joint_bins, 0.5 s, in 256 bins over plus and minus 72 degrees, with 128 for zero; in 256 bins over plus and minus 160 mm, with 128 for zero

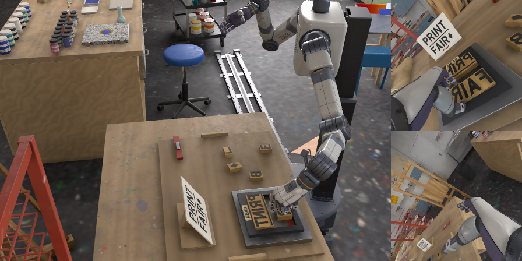R joints 31 34 -9 143 -120 78 -66, 436 -72 360, 10 98 -14, 93 -15 -35, 96, tips 15 -12 123, 21 106 124, 4 106 125, -13 107 122, -28 104 102. L joints -23 49 79 63 61 -86 -54, 174 807 58, -4 -1 -100, -96 -26 4, 30, tips 14 -15 124, 14 -76 125, 7 -45 63, -10 -43 56, -22 -42 51. Torso joints 718. Base. Camera 292 1808 1092, 14 -80 -58, -99 -16 -2

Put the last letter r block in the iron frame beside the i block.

128 128 128 128 128 128 128 255 128 128 128 128 128 128 128 128 128 128 128 128 128 128 128 126 125 130 142 127 125 135 130 127 139 128 128 112 128 128 129 133 128 129 132 128 129 132 128 128 128 128
